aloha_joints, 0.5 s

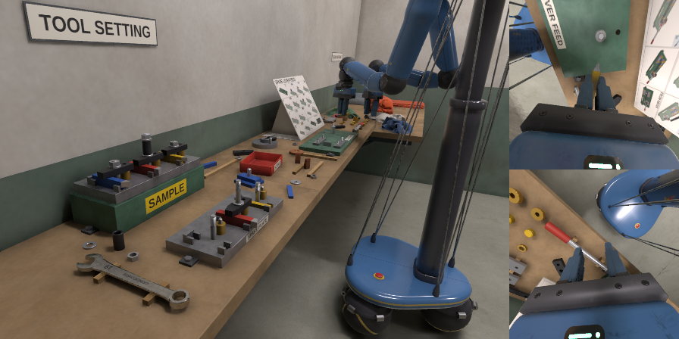R joints 5 -26 129 0 -103 -58, 268 -232 99, 0 0 -100, -79 61 0, 40. L joints -45 11 95 0 -105 -64, 379 -82 109, 1 0 -100, 95 -32 1, 11. Torso joints 826. Base. Camera 53 1572 375, 41 -85 -33, -90 -44 3
[-0.782, 0.190, 1.657, 0.000, -1.840, -1.119, 0.12, 0.085, -0.462, 2.252, 0.000, -1.794, -1.004, 0.42, 0.826, 0.000, 0.000, 0.000]

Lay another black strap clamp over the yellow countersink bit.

[-0.726, 0.059, 1.873, 0.001, -1.929, -0.276, 0.08, 0.066, -0.124, 1.948, 0.000, -1.827, -0.985, 0.42, 0.826, 0.000, 0.000, 0.000]
